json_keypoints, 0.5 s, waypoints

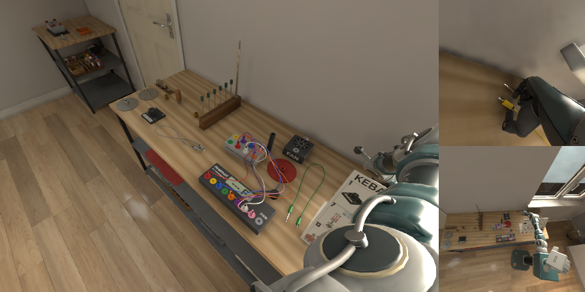R 141 -791 10, -13 2 -99, -27 -96 1, 16, tips 17 25 106, 17 68 108, 6 44 74, -10 40 66, -22 39 59. Base. Camera 118 -47 741, 57 -33 -76, -51 -86 0
{"arm": {"points": [156.4, -793.7, 129.2, 145.4, -773.7, 10.0, 135.9, -808.1, 10.5], "thumb": [17.3, 25.4, 106.0], "index": [17.1, 68.4, 107.5], "middle": [5.7, 43.9, 74.1], "ring": [-9.8, 40.4, 66.5], "little": [-21.6, 39.5, 59.1]}, "base": [0.0, 0.0, 0.000]}

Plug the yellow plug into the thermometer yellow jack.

{"arm": {"points": [157.5, -793.6, 111.1, 146.3, -773.4, -8.0, 137.1, -808.1, -7.6], "thumb": [17.2, 25.2, 106.9], "index": [16.8, 69.0, 108.1], "ring": [-9.9, 40.5, 66.8], "little": [-21.3, 39.5, 58.8]}, "base": [0.1, 0.2, 0.000]}
